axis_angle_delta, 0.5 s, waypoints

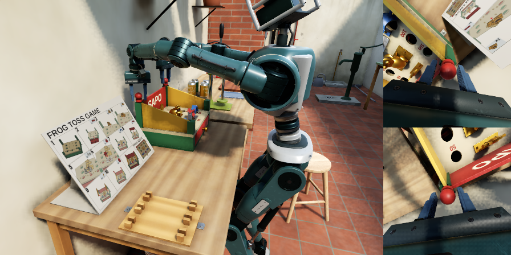R 636 -259 245, 0 1 -100, 21 98 1, 46. L 620 75 237, 2 -2 -100, 85 53 1, 46. Base. Camera 44 1018 563, 29 -87 -40, -95 -32 1

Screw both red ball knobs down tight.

right position: 0.1 0.0 0.0; rotation: 0.00 0.00 1.00 9.3; gripper: 0.0
left position: 0.0 0.0 0.0; rotation: 0.00 0.00 1.00 9.5; gripper: 0.0
